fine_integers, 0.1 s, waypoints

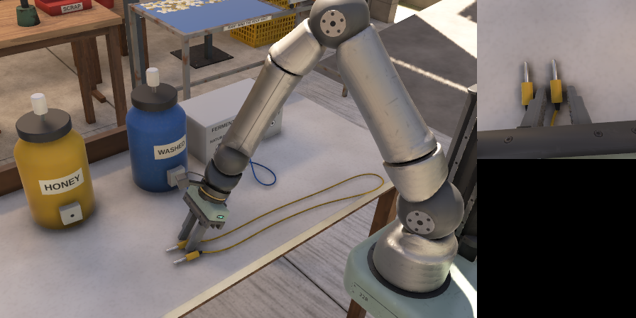R 338 -370 17, 49 -6 -87, -13 -99 0, 28. Base. Camera 742 279 786, -52 -62 -58, -78 62 3
33752,-36981,1662,29984,-1954,7999,2768,0,0,0

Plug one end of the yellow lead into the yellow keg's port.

33851,-37008,1859,29959,-1979,8015,0,73,4,-1
